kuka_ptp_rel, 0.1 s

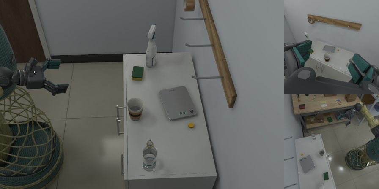R joints 126 98 90 138 87 52 38, 560 -381 1350, 87 36 -35, 31 -93 -18, 112. Torso joints 674. Camera 841 -1312 2291, 3 66 -75, 100 -4 0

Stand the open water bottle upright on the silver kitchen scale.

PTP_REL {A1 -1.29, A2 -0.40, A3 -1.79, A4 -0.26, A5 -4.17, A6 -0.61, A7 1.63}
